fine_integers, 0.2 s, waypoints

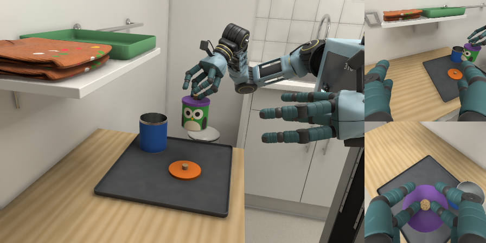R 513 -74 256, 58 42 -70, 58 -81 0, 30, tips 19 -23 131, 19 23 131, -19 15 130, -19 -15 130. L 413 314 336, 79 -55 -27, -58 -81 -5, 112, tips 19 66 131, 19 -66 131, -19 -66 131, -19 66 131. Base. Camera 612 739 499, -8 -92 -39, -100 6 6
51269,-7435,25638,-25702,-8236,-10701,2996,1859,-2309,13102,1857,2308,13135,-1857,1494,12977,-1857,-1486,12956,41266,31445,33616,21488,-7338,16562,11170,1857,6610,13104,1857,-6615,13101,-1857,-6615,13101,-1857,6614,13101,0,0,0

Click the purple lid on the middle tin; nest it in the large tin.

57311,-14363,25824,-25681,-8307,-10692,2953,1858,-2273,13130,1857,2319,13163,-1857,227,12495,-1857,-259,12492,41365,31472,33561,21489,-7349,16574,11170,1857,6612,13103,1857,-6616,13100,-1857,-6616,13100,-1857,6616,13100,24,47,0
